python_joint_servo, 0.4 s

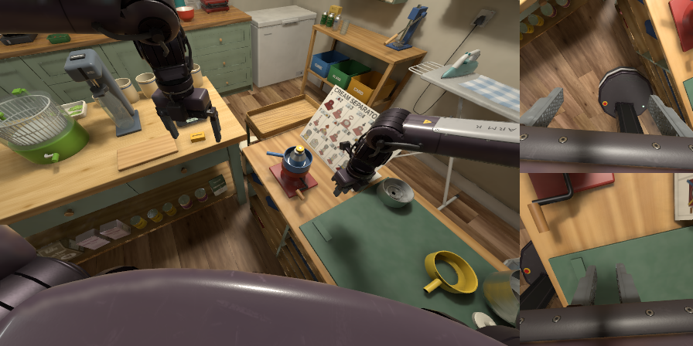R joints 110 47 -126 106 -65 7 121, 465 -238 159, 1 1 -100, 44 -90 0, 24. L joints 145 39 -131 107 -77 38 147, 461 222 374, 0 0 -100, 0 -100 0, 110. Torso joints 781. Base. Camera 129 9 692, 58 7 -81, 12 -99 0
right.servo_j([1.928, 0.817, -2.205, 1.855, -1.140, 0.126, 2.105])
right.gripper.move(0.024)
left.servo_j([2.529, 0.675, -2.290, 1.867, -1.338, 0.659, 2.572])
left.gripper.move(0.110)
torso.move(0.781)
base.move(0.000, 0.000, 0.000)

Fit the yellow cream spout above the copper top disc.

right.servo_j([1.907, 1.155, -2.212, 1.969, -1.211, -0.007, 1.993])
left.servo_j([2.528, 0.674, -2.290, 1.866, -1.338, 0.658, 2.573])
